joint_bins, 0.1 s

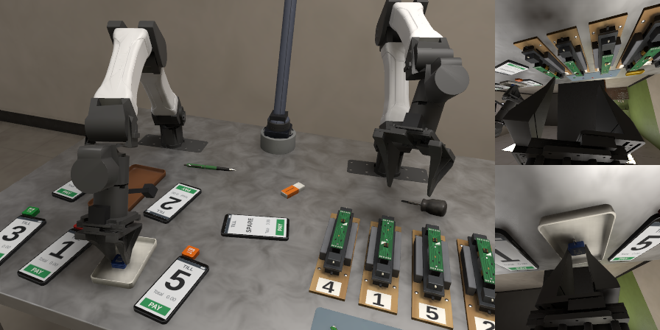R joints 13 38 79 38 93 7, 539 -189 18, 43 5 -90, -10 99 1, 25. L joints -11 -36 139 39 71 -36, 303 318 113, 65 -20 -73, 46 87 17, 75. Camera 1019 185 549, -83 -22 -51, -26 97 0

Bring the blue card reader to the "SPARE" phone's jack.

128 128 125 134 128 129 78 128 128 128 128 128 128 255
